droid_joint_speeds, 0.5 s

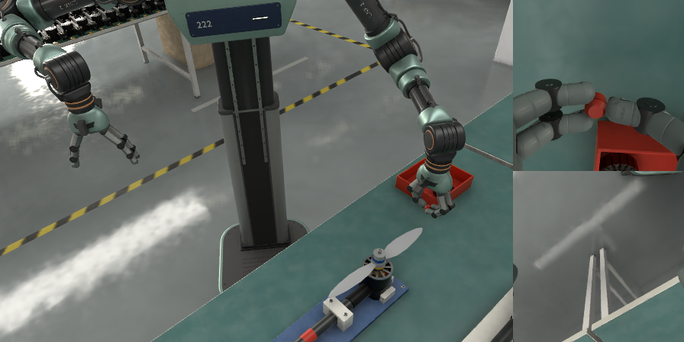R joints -19 80 136 69 -83 -45, 321 -352 295, 0 0 -100, 0 100 0, 126, tips 0 -75 146, 12 74 147, -12 74 147. L joints -8 36 86 36 -79 32, 370 458 57, 0 0 -100, -83 -56 0, 7, tips 0 13 129, 12 -11 131, -12 -11 130. Torso joints 889. Base. Camera 1121 46 868, -77 -3 -64, 4 99 -10

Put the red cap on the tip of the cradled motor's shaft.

[-0.01, 0.01, 0.00, 0.00, 0.01, 0.01, 0.00, 0.000, 0.000, 0.000, 0.000, 0.000, 0.000, 0.000, 0.000, 0.000, 0.36, -0.27, 0.23, -0.27, -0.56, 0.13, 1.00, 0.000, -0.002, 0.000, 0.000, 0.002, -0.003, 0.000, 0.000, 0.000, 0.000, 0.000, 0.000, 0.000]
